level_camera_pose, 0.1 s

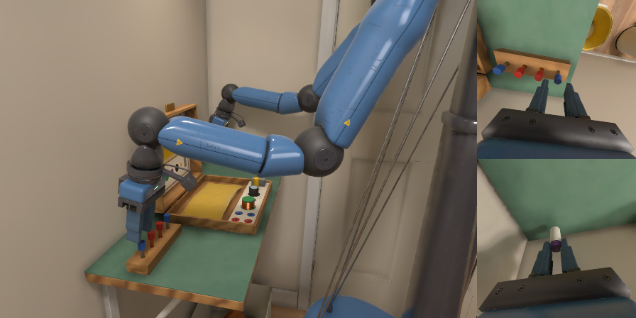R -104 345 1248, -33 94 8, -24 0 -97, 20. L -203 342 559, -19 98 5, -24 0 -97, 32. Base. Camera 430, 0 31 95, 100 -1 0
R474586562467594508476500403020 L449585390481598505476500403032 B500500500

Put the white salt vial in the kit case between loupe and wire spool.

R478582551467594508476500403000
